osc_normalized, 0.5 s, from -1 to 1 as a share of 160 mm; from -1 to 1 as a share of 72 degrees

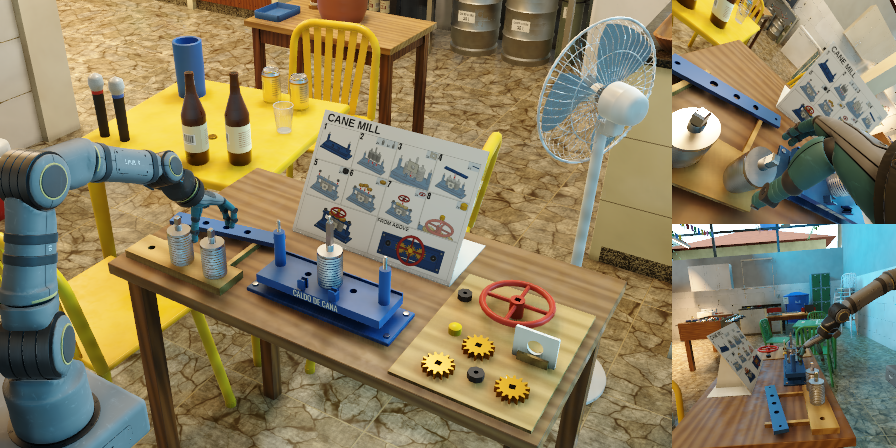R 547 58 124, 0 0 -100, 97 -24 0, 76, tips 13 -5 105, 18 83 105, 4 83 105. Base. Camera -473 -908 985, 72 46 -52, 54 -84 0

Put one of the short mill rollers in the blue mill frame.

[0.004, -0.003, -0.009, 0.000, 0.000, 0.000, -0.89, 0.000, 0.000, 0.000, 0.000, 0.000, 0.000, 0.000, 0.000, 0.000, 0.000, 0.000, 0.000]
